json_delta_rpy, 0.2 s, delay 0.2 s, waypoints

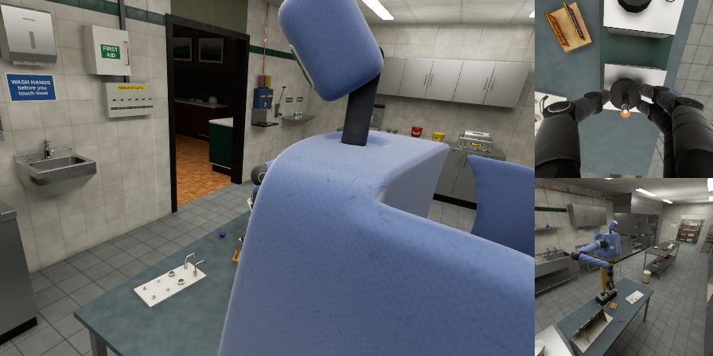R 591 -418 170, 0 0 -100, -98 -18 0, 44, tips 0 -33 176, 15 33 177, -15 32 178. Base. Camera -133 421 921, 60 -72 -34, -75 -66 8

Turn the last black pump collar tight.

{"arm": {"position": {"x": -0.2, "y": -0.2, "z": -0.3}, "rotation": {"roll": 0.0, "pitch": 0.1, "yaw": -46.4}, "grip": 0.19, "thumb": {"thumb_x": 0.0, "thumb_y": 16.6, "thumb_z": -4.9}, "index": {"index_x": 0.0, "index_y": -13.5, "index_z": -3.1}, "middle": {"middle_x": 0.0, "middle_y": -13.4, "middle_z": -3.7}}, "base": {"forward": -0.1, "left": 0.0, "turn_left": 0.0}}
